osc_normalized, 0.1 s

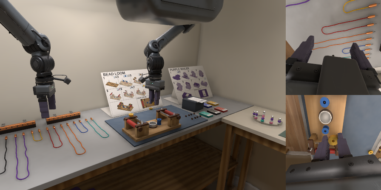R 261 -169 151, 0 0 -100, 97 23 0, 24. L 390 323 159, 0 0 -100, 91 -41 0, 94. Base. Camera -459 417 457, 78 -56 -28, -57 -82 2

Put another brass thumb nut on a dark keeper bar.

[-0.054, 0.089, 0.006, -0.004, -0.002, 0.117, 0.60, 0.000, 0.000, 0.000, 0.000, 0.000, 0.000, -1.00, 0.000, 0.000, 0.000]
